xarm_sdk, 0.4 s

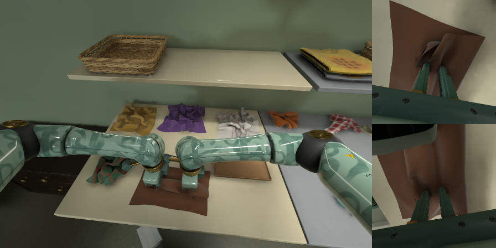R 362 15 852, 0 0 -100, 100 1 0, 20. L 365 137 848, 0 0 -100, 100 0 0, 20. Base. Head 6 46. Camera 136 8 1406, 69 7 -72, 10 -100 0
right.set_servo_cartesian([362.4, 14.7, 852.3, -179.9, 0.3, 90.7])
right.set_gripper_position(153)
left.set_servo_cartesian([365.3, 136.6, 848.5, 179.8, 0.2, 90.1])
left.set_gripper_position(153)
base.move(0.0, 0.0, 0.0)
head.move(5.6, 45.8)

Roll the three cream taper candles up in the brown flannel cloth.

right.set_servo_cartesian([382.6, 15.5, 851.7, -179.9, 0.2, 90.7])
left.set_servo_cartesian([385.6, 136.8, 848.4, 179.7, 0.2, 90.1])
